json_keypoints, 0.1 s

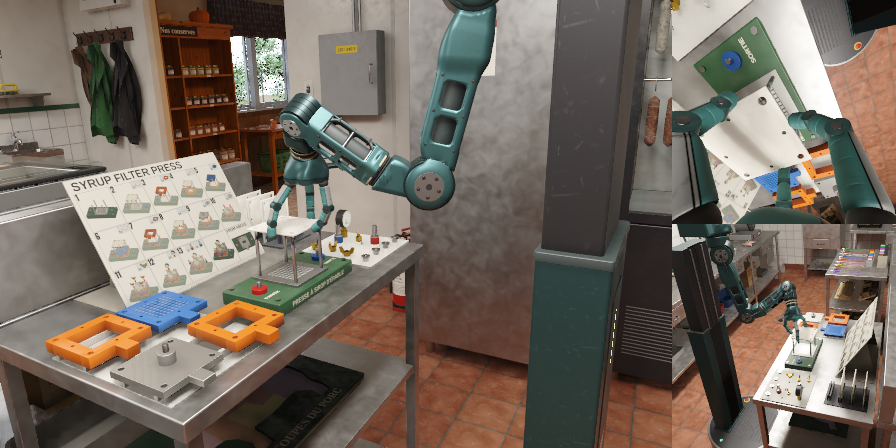R 398 63 138, 2 0 -100, -54 84 -1, 93, tips 0 -67 152, 12 7 150, -72 42 151. Base. Camera -231 902 435, 53 -80 -27, -84 -54 -4
{"arm": {"points": [396.1, 62.9, 257.8, 428.7, 15.2, 138.4, 367.7, 110.5, 137.3], "thumb": [0.0, -66.9, 151.8], "index": [12.5, 7.2, 150.1], "middle": [-72.2, 41.7, 151.1]}, "base": [0.0, 0.0, 0.000]}

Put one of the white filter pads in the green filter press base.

{"arm": {"points": [394.2, 63.4, 257.2, 423.7, 21.0, 138.3, 370.9, 103.6, 136.2], "thumb": [-1.0, -44.7, 152.6], "index": [3.5, 12.2, 148.1], "middle": [-49.8, 18.5, 156.2]}}
